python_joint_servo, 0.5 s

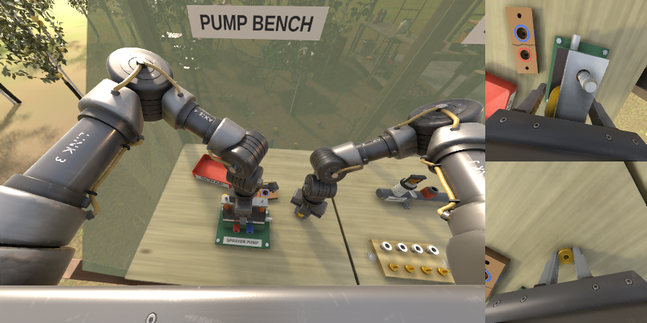R joints 90 31 -127 122 -58 -19 -150, 387 -236 15, 0 0 -100, -56 -83 0, 27. L joints 101 -7 -113 116 -63 0 115, 361 -6 111, 0 0 -100, -100 9 0, 74. Torso joints 778. Base. Head 0 50. Camera 127 0 649, 64 0 -77, 0 -100 0
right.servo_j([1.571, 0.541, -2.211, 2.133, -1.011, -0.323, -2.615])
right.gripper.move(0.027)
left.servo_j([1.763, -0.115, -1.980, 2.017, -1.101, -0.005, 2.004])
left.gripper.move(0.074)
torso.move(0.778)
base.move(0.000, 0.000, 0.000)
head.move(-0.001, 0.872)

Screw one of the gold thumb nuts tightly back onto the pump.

right.servo_j([1.576, 0.540, -2.209, 2.136, -1.014, -0.318, -2.611])
right.gripper.move(0.000)
left.servo_j([1.871, -0.084, -1.887, 2.065, -1.132, 0.109, 2.039])
